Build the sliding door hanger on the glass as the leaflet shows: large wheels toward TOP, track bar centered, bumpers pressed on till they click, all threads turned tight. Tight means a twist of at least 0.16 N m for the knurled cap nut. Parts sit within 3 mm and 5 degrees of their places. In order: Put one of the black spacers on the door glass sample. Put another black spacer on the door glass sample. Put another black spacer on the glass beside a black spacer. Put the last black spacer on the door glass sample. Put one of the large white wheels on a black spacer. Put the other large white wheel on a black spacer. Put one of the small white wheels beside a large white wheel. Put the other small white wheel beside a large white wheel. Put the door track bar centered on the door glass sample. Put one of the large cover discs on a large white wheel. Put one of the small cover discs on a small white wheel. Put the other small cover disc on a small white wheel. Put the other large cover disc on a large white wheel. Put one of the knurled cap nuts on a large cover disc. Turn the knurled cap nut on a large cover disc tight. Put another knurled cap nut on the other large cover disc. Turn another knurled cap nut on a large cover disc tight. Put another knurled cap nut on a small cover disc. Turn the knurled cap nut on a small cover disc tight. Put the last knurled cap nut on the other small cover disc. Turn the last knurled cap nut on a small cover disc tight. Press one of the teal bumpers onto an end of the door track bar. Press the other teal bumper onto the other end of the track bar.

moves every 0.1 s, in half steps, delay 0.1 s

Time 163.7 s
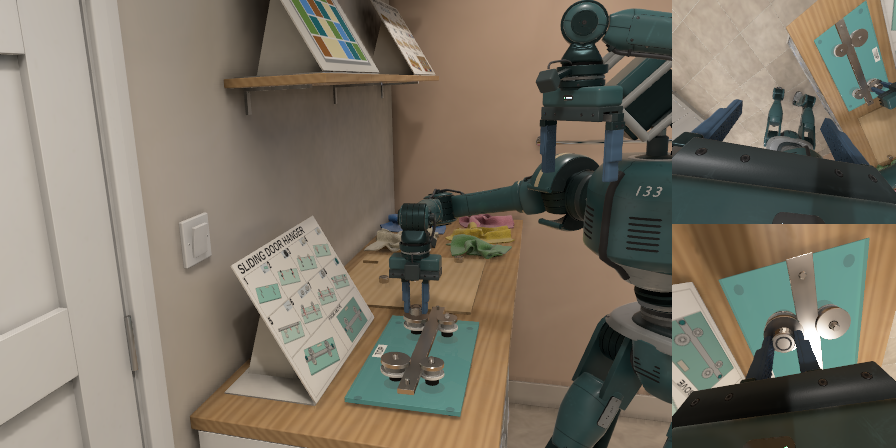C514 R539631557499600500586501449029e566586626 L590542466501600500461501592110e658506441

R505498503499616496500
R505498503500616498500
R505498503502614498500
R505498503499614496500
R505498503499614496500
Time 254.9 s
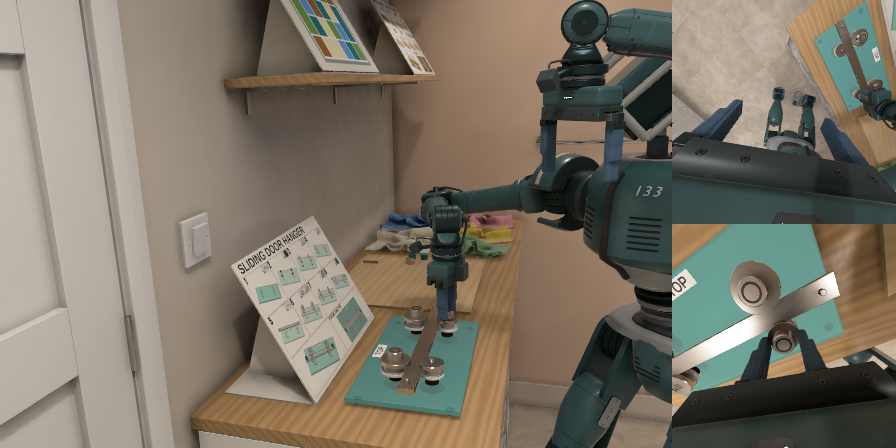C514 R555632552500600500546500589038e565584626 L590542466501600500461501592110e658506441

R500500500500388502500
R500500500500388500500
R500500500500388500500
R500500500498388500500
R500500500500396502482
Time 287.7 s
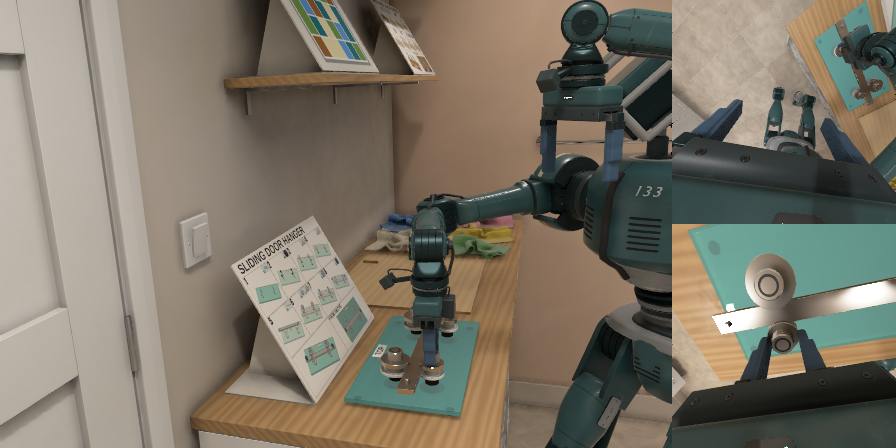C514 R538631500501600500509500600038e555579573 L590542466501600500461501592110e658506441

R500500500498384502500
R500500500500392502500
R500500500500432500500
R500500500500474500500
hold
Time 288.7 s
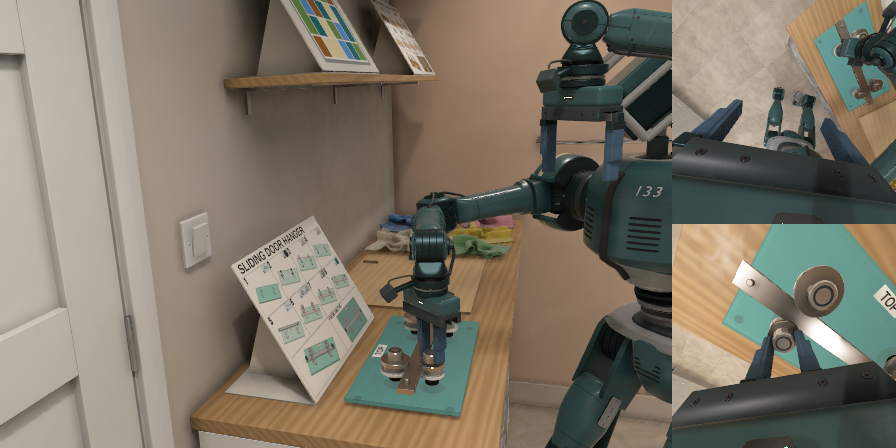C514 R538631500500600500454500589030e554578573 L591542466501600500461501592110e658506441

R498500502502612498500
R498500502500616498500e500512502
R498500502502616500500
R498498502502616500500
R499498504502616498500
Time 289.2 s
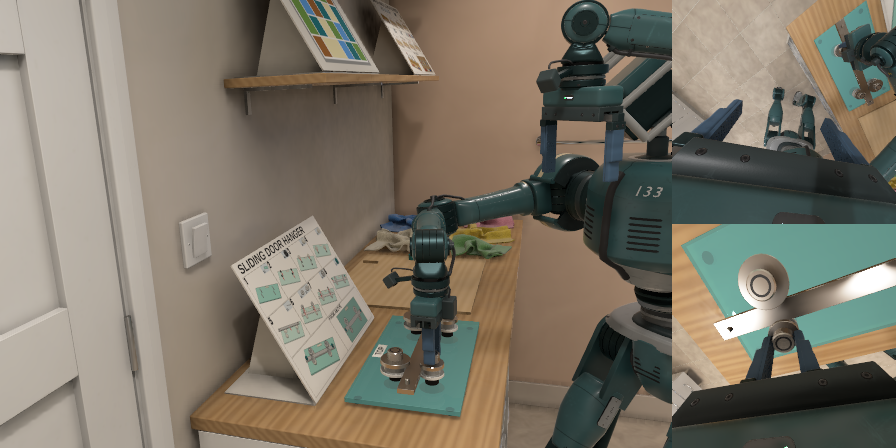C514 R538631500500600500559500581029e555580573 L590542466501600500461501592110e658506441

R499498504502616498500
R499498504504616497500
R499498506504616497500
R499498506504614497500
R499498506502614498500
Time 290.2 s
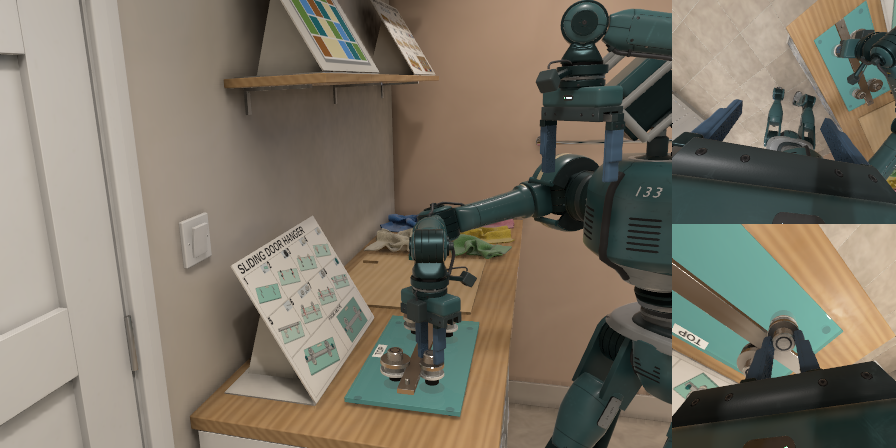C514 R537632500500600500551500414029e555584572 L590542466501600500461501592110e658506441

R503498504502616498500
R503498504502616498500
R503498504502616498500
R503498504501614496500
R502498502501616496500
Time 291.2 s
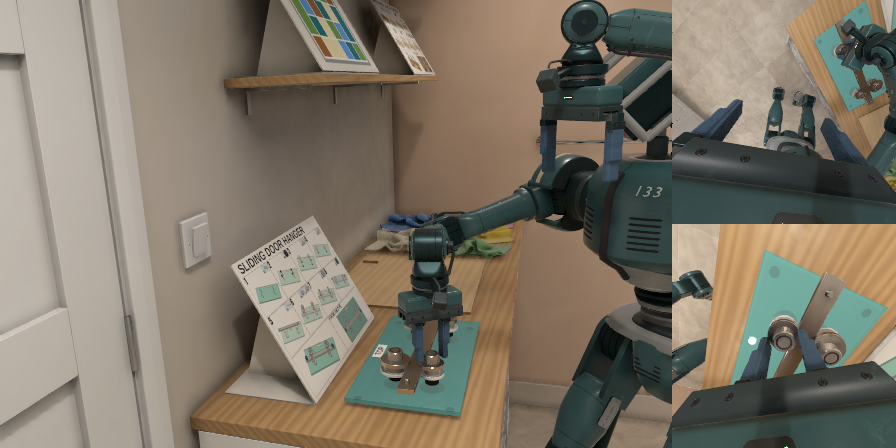C514 R538631500500600500405500468038e557590571 L590542466501600500461501592110e658506441

R500502500500406500500
R500500500500392500500
R500500500498388502500
R500500500498386502500
R500500500498386502500
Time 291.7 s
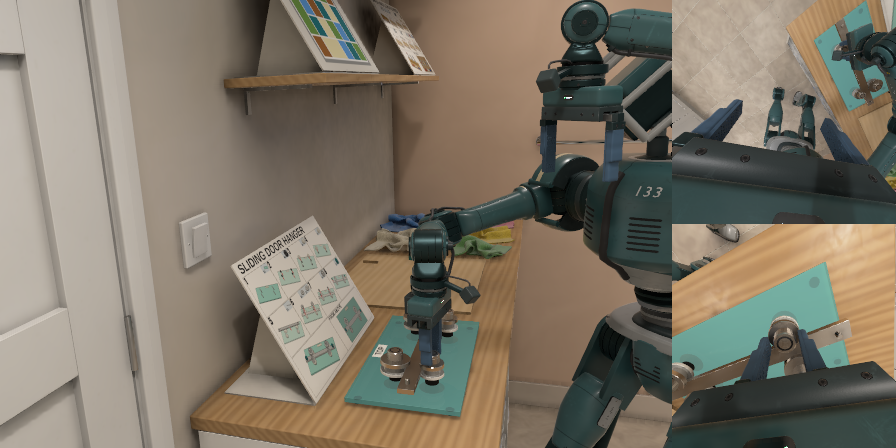C514 R538632500500600500460500408038e556587572 L590542466501600500461501592110e658506441

R500498500500386500500
R500500500500388500500
R502500498498388500500
R500500500498388502500
R500500500498388502500
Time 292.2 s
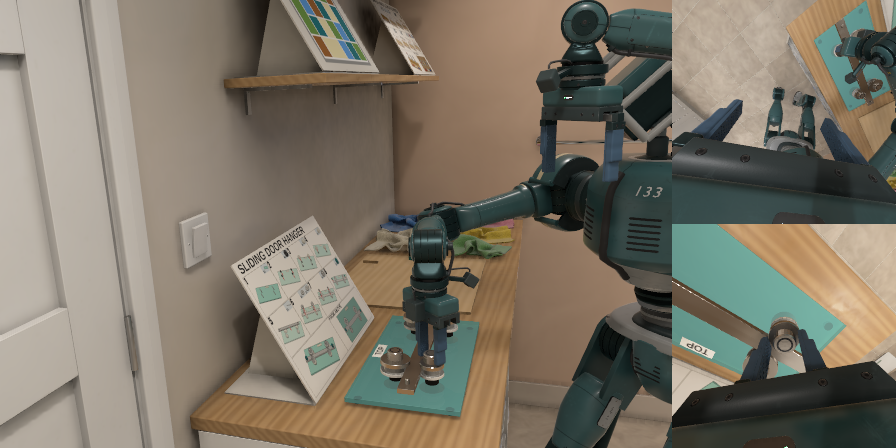C514 R538632500501600500557500418038e555584572 L590542466501600500461501592110e658506441

R500500500498388500500
R500500500498386500500
R500500500500386502500
R500500500500386502500
R500500500498388500500
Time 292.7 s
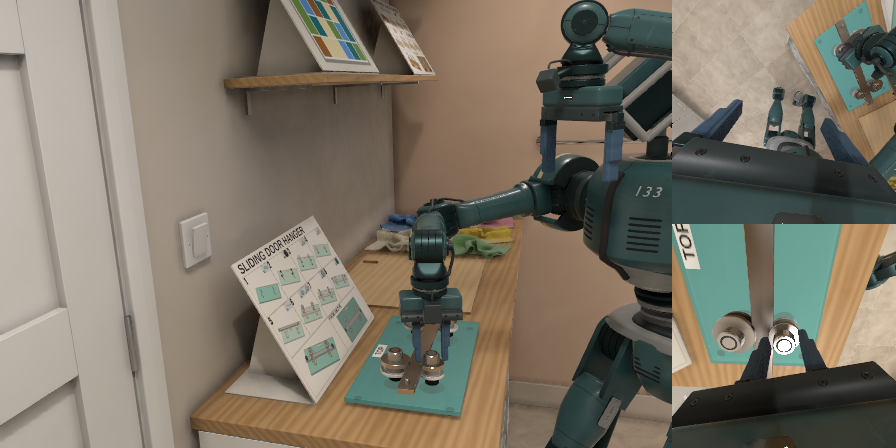C514 R538632500500600501599500516038e555581572 L590542466501600500461501592110e658506441

R500500500498388500500
R500500500498388500500
R500500500500386502500
R500500500500388502500
R500500500498388500500
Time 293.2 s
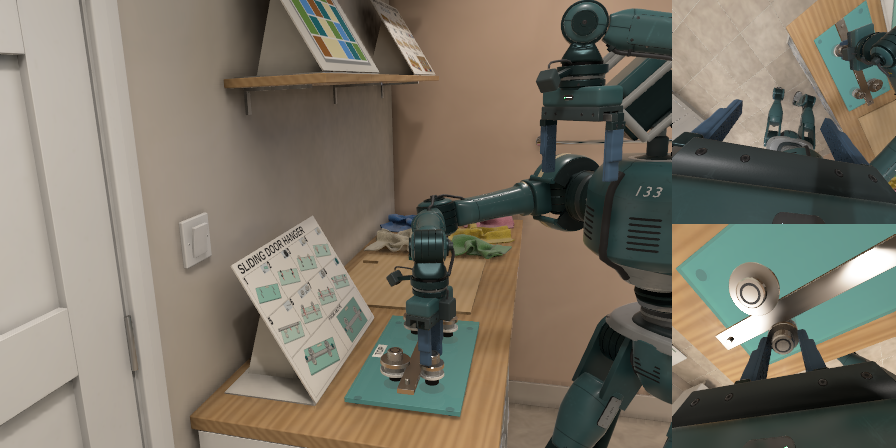C514 R537632500500600501547499588038e555580573 L590542466501600500461501592110e658506441

R500500500498388500500
R500500500498386500500
R500500500500388502500
R500500500500388502500
R500500500500398500482
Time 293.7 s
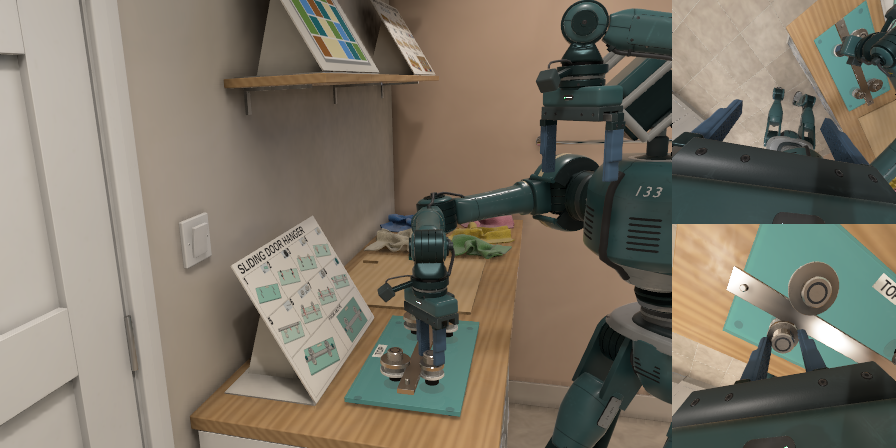C514 R538632500500600500450500586038e554578573 L590542466501600500461501592110e658506441

R500500500500446500500
R500500500500504500500
R500500502500560500500
R500500502500598500500
R498500502502614500500
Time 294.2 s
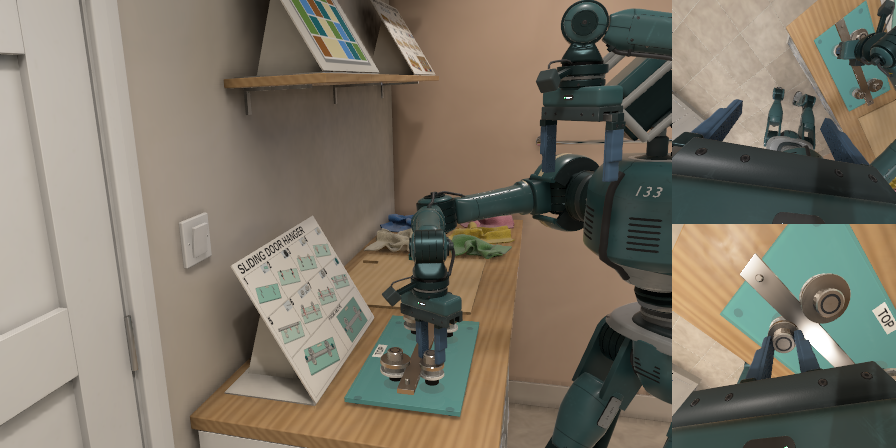C514 R538632500500600500452500588029e554578573 L590542466501600500461501592110e658506441

R498500502502616498500
R498498502502616498500
R498498502502618500500e502512500
R498498502502616500500
R499498504502616498500
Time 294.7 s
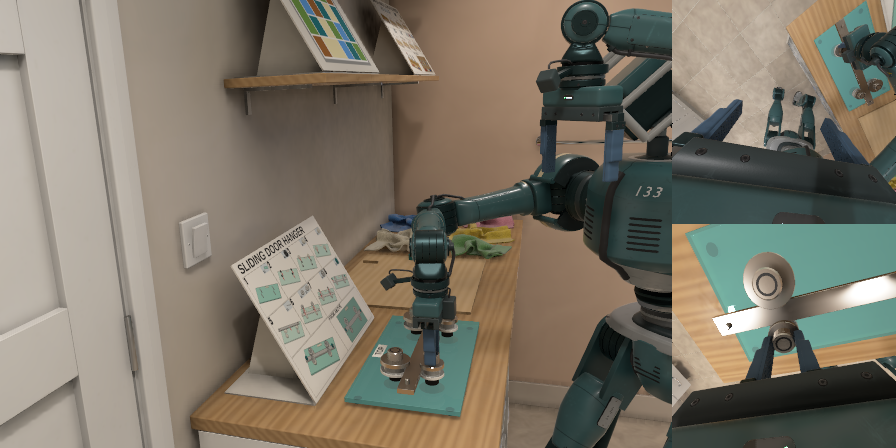C514 R538632500500600500543500591029e555580573 L590542466501600500461501592110e658506441

R499498504502618498500
R499498504502618498500
R499498504504618497500
R499498504504616497500
R501498504504616497500
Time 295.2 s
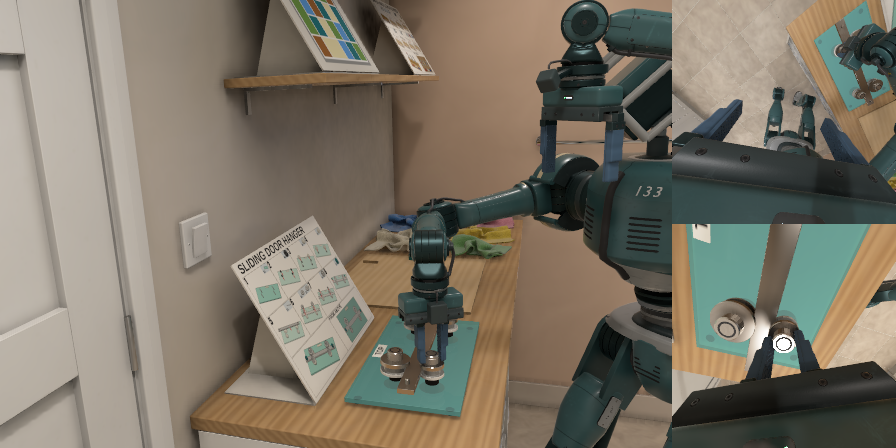C514 R538632500500600500600500509029e555582573 L590542466501600500461501592110e658506441

R501498504502616498500
R501498504502616498500
R501498506502618498500
R501498504501618496500
R501498504501616496500
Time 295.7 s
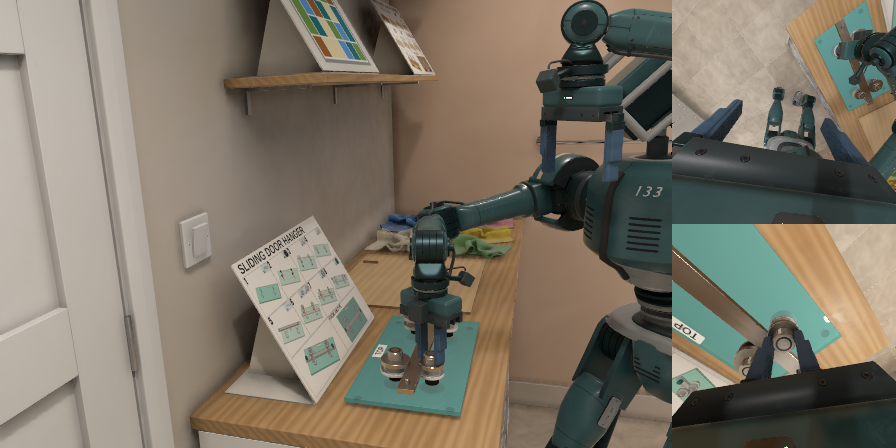C514 R537632500500600500549500413029e555584572 L590542466501600500461501592110e658506441

R503498504502616498500
R503498504502616498500e504516499
R503498504502616498500
R503498504502616498500
R502498502502616498500
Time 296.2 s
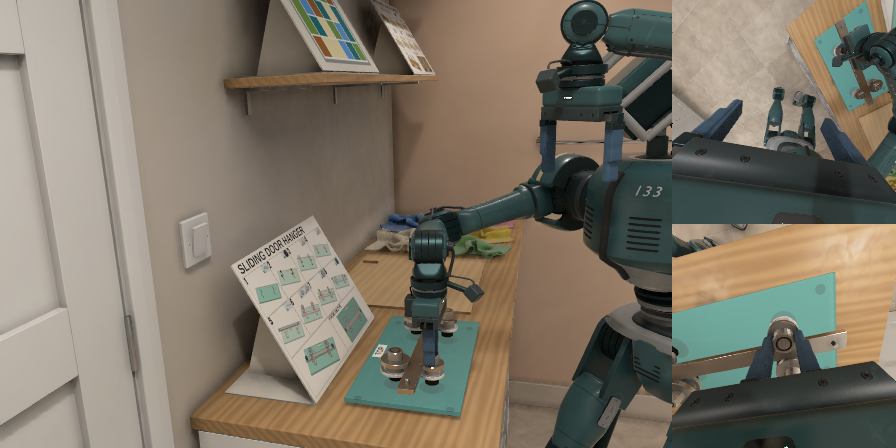C514 R537632500499600500449500414029e556587572 L590542466501600500461501592110e658506441

R500498502502608498500
R500496502502570498500
R500496502500528498500
hold
hold
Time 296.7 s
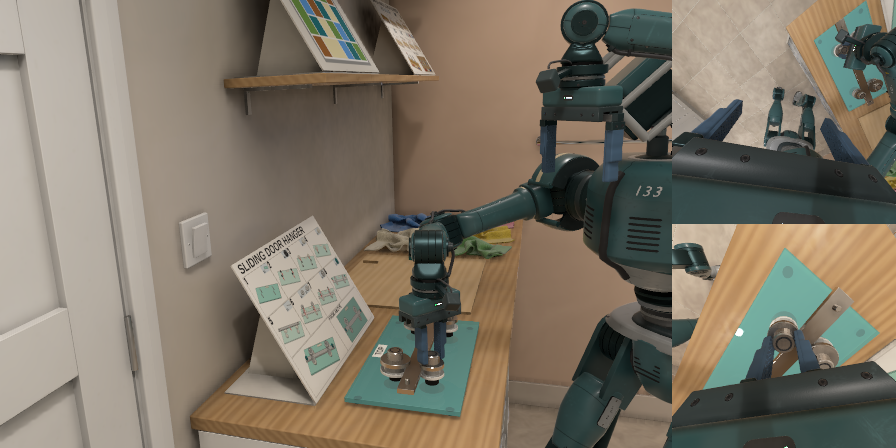C514 R537632500500600500414500450029e557589571 L590542466501600500461501592110e658506441

R500498502500488500510
R500498502500470500509
R500498502500436500500
R500500500500404502500
R500500498500388502500
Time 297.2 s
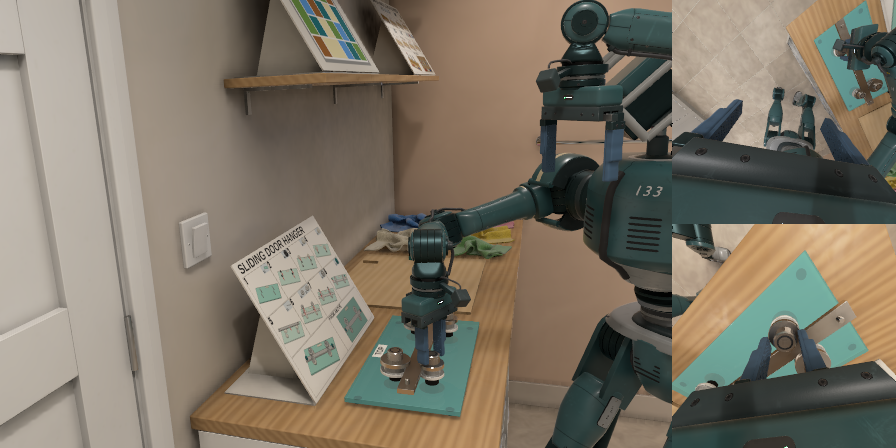C514 R537632501500600500442500419038e556587572 L590542466501600500461501592110e658506441

R502500500498384502500
R500500500498384500500
R500500500500396500482
R502500498500444500500
R500500500500504500500
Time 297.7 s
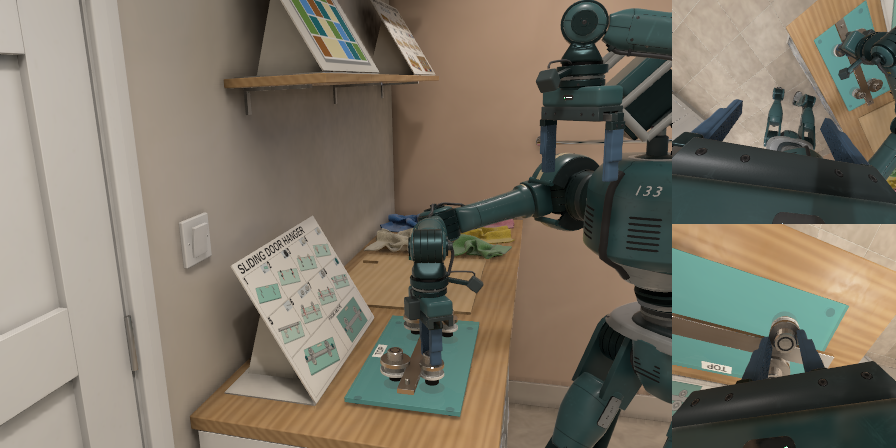C514 R538632500500600500526500403029e556585572 L590542466501600500461501592110e658506441

R498500502500560500500
R498500502500598500500
R498500502502614500500
R498500502502618498500e504516499
R496500503502618498500
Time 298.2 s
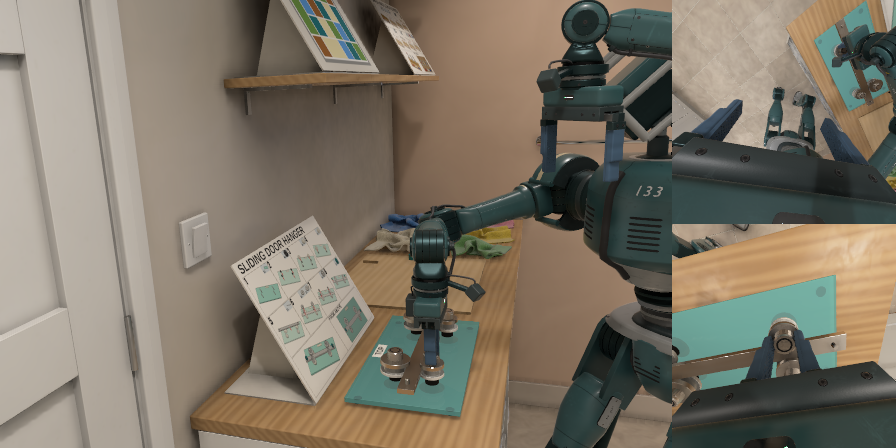C514 R538632500500600501460501408030e556586572 L591542466501600500461501592110e658506441

R497500505500614498500
R498500502500574500500
hold
R500500502
hold
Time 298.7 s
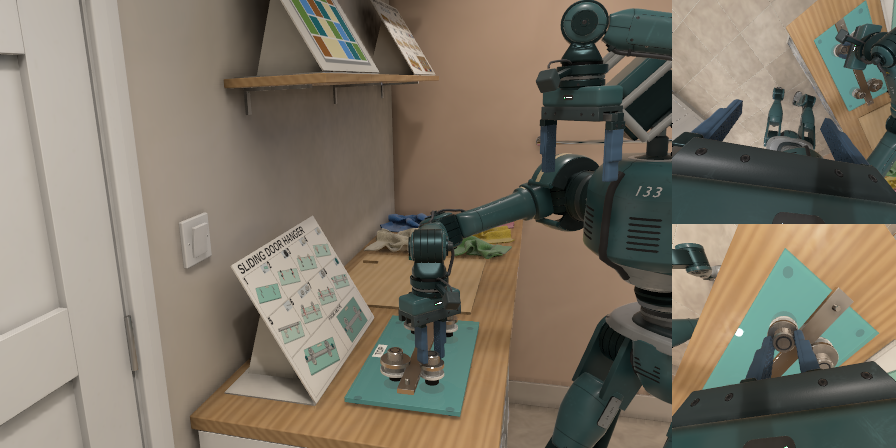C514 R537632500500600500414500449029e557589571 L590542466501600500461501592110e658506441

R500500502500502500511
hold
R500500500500502500500
hold
R500496500
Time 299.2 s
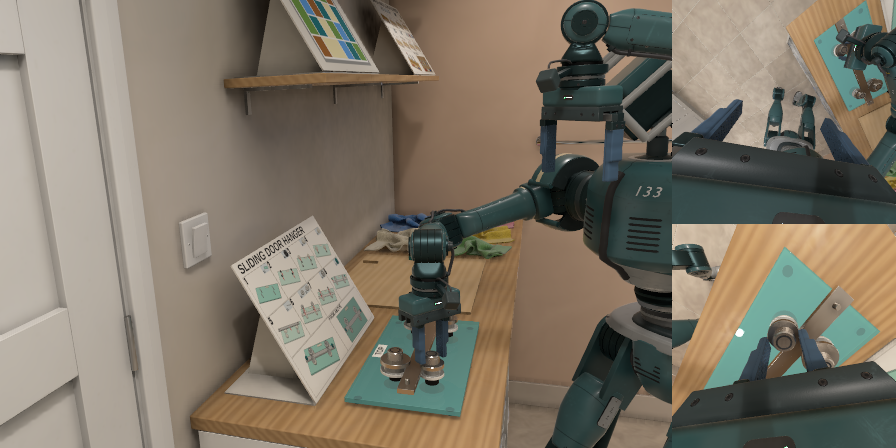C514 R537632500500600500413500450040e557589572 L590542466501600500461501592110e658506441

R500482500
R500468502500498500500
R505458513500484500500
R510456529500468500500e488466529
R516468548500442500500e485462554
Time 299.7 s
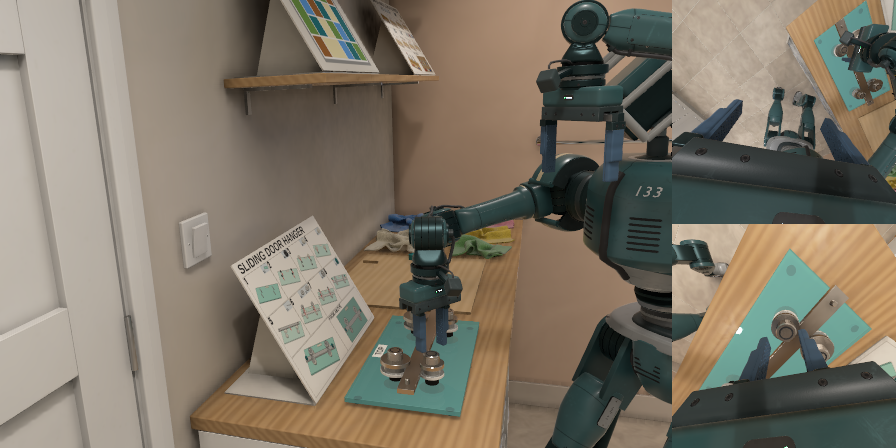C514 R539624503500600500419500441040e555584574 L590542466501600500461501592110e658506441

R519488563500420502500e488470568
R523500573500406500500e493482581
R524500577500400500500e498492580
R525502579500398500500
R525500579500396500500
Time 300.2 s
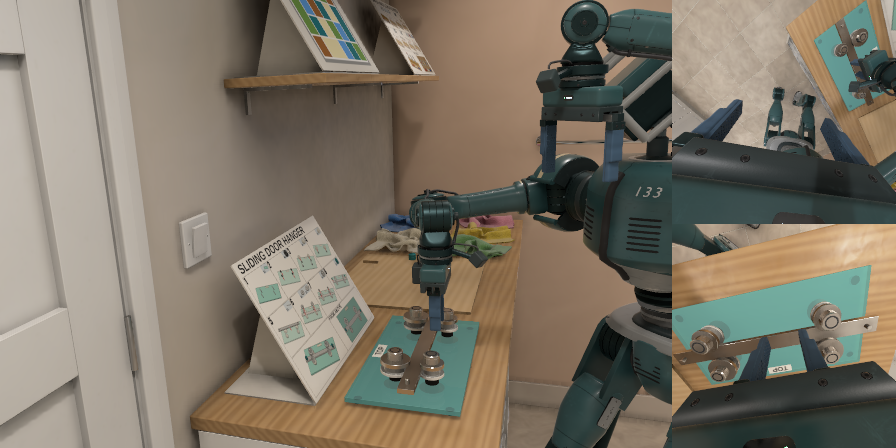C514 R544622519500600500480500402040e554580590 L590542466501600500461501592110e658506441

R525502579500398500500
R524500577500396500500
R525500579500396500500
R524500577500396502500
R523500569500400500500
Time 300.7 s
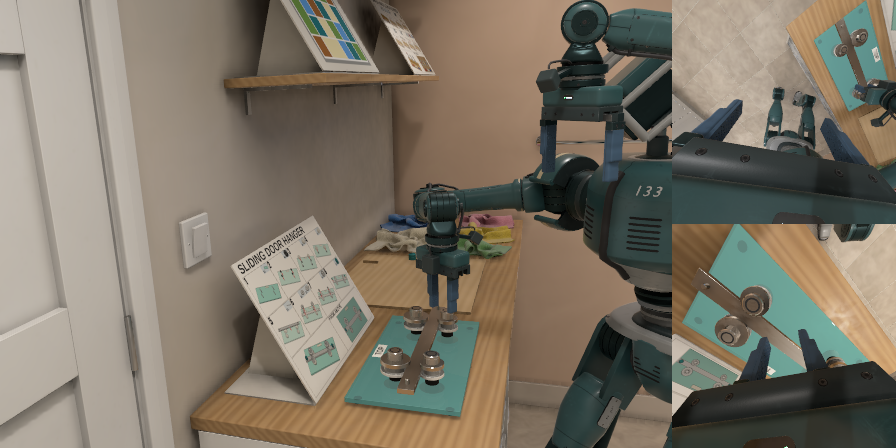C514 R552622542500600500573500432040e559580615 L590542466501600500461501592110e658506441

R519500559500402500500
R514500546500406500500
R511502530500414500500
R505502515502446500500
R501500504502478500500
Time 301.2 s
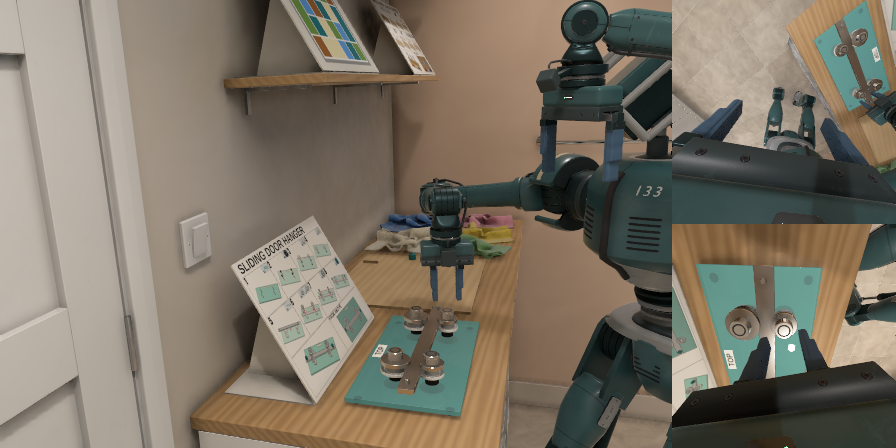C514 R556622552500600500600500501040e564579625 L590542466501600500461501592110e658506441

hold
hold
R500518498
R499536496498502500500
R499544496
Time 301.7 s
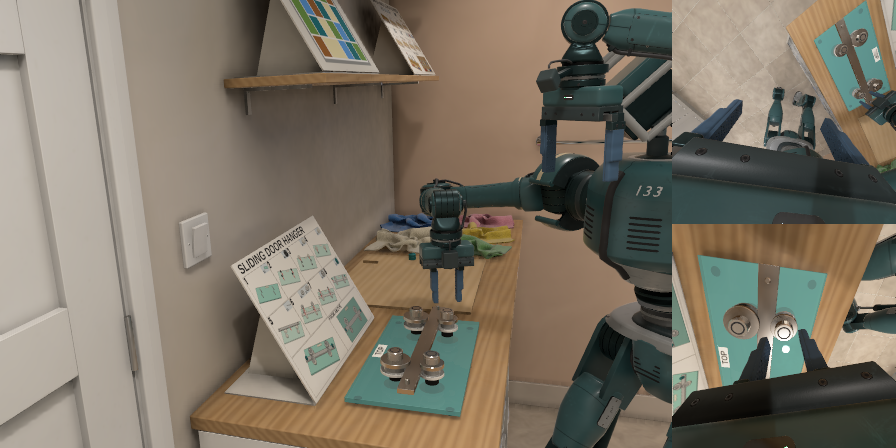C514 R555625552501600501600499502040e564579625 L591542466501600500461501592110e658506441

R500540498e503508504
R500528500
R498512500
hold
hold
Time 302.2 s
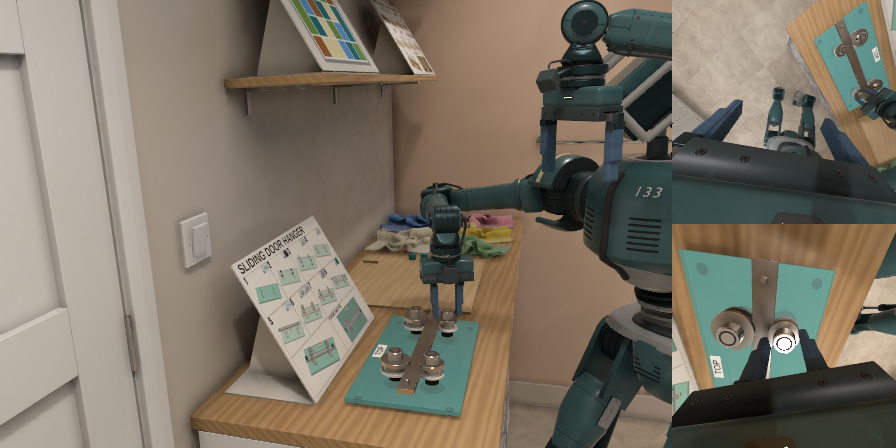C514 R555632552500600500600500502040e565582626 L590542466501600500461501592110e658506441

R500500500500500500480
hold
hold
hold
R498500500500506500500
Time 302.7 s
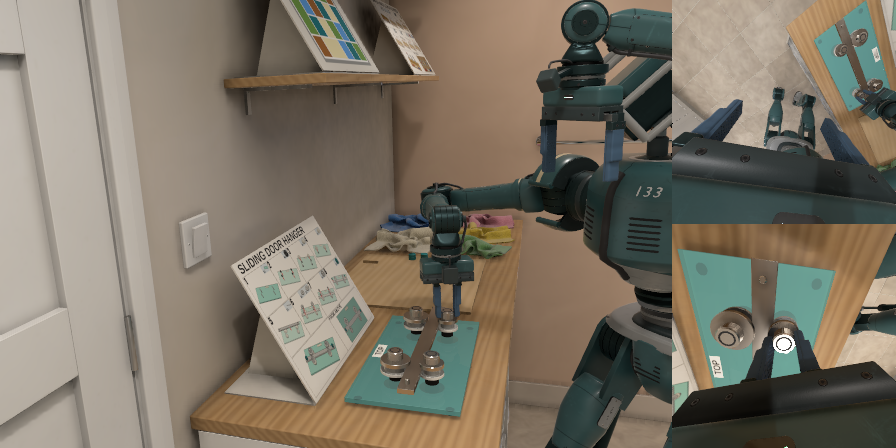C514 R555632552501600500600499502029e565582626 L591542466501600500461501592110e658506441

R498500500500536500500
R498500500500570500500
R500500500502590500500
R500500500502588498500
R500500500500556498500
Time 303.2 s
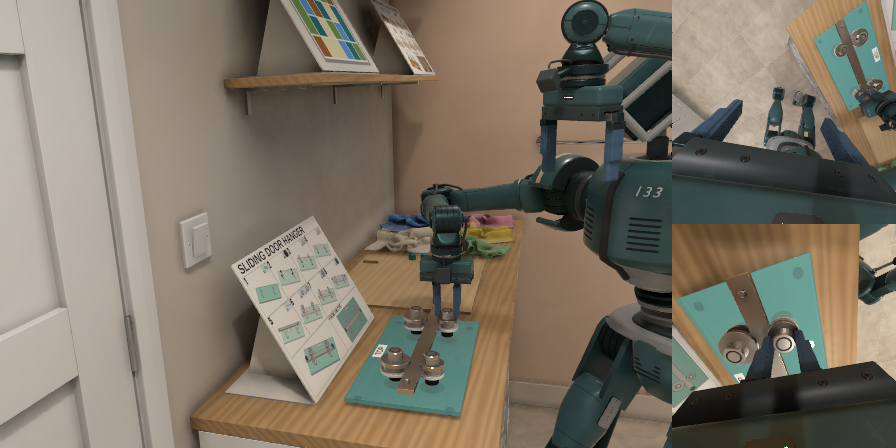C514 R555632552500600500589500455030e565583626 L591542466501600500461501592110e658506441

R500500500
R500500500500506500500
hold
hold
R500500500500502500511
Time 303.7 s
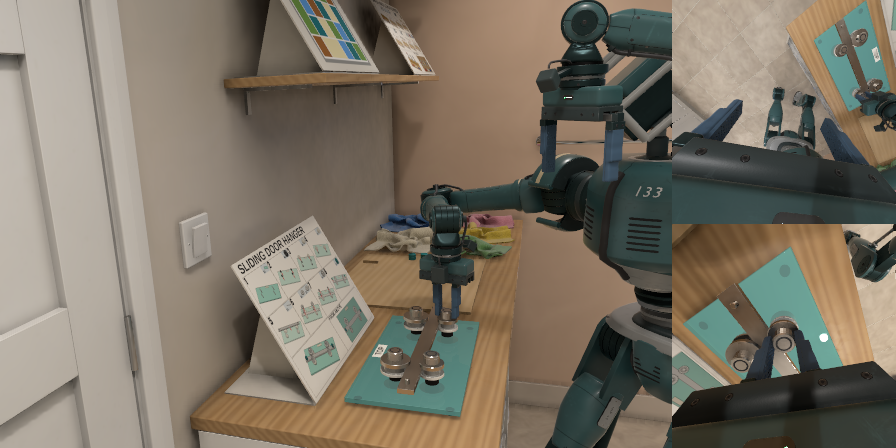C514 R555632552500600500581500442029e565583626 L590542466501600500461501592110e658506441

hold
hold
hold
R500498500
R500484500
R500466502
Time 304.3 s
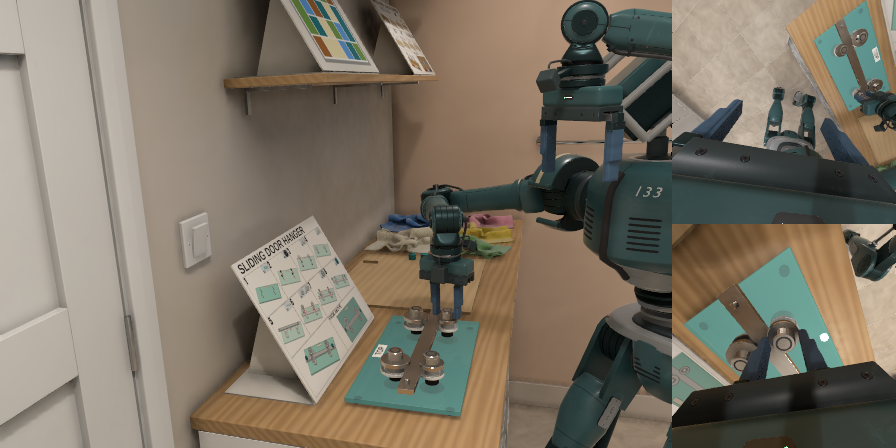C514 R555632552500600500581500441040e565583626 L590542466501600500461501592110e658506441

R500456518
R500456539500500500495
R500472567500502500500
R500494590
R499504604502504500500
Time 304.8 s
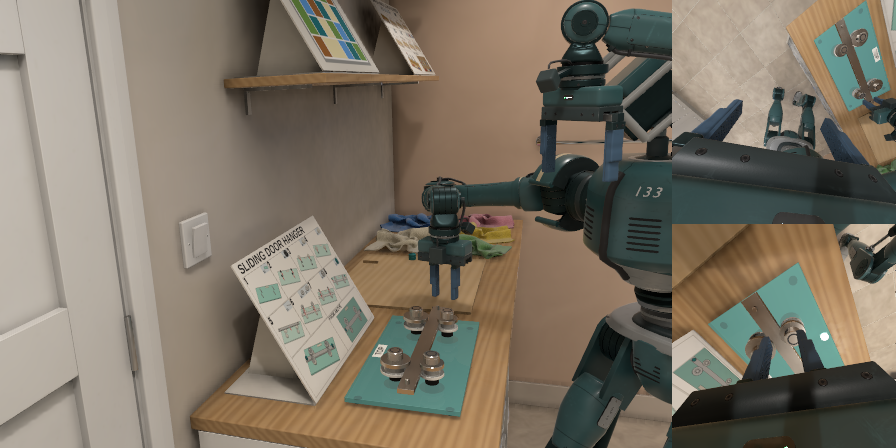C514 R555622562500600500580500440035e572578637 L590542466501600500461501592110e658506441

R500506608502506500500
R500506608500508500500
R500506608500510500500
R498504609500510500500
R498506609500510500500
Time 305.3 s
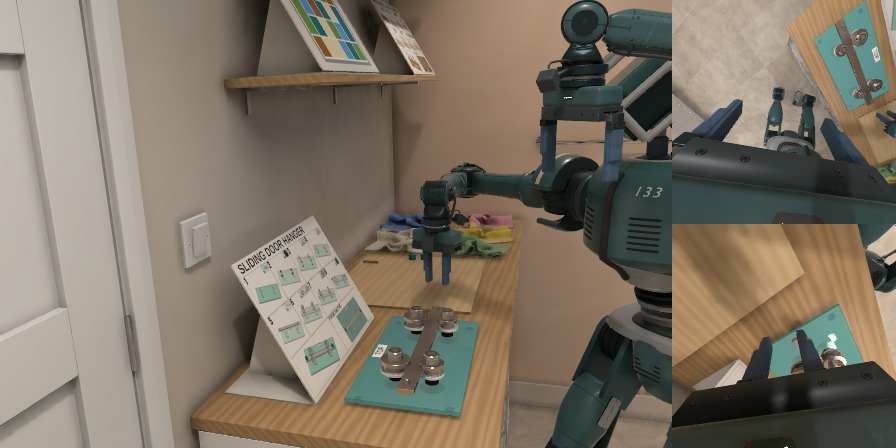C514 R556624588500600500576500436035e592572653 L590542466501600500461501592110e658506441

R500506608500512500500
R500506608502514500500e585474527
R498504609502514500500e578484520
R498504609500512500500
R498504609500514500500
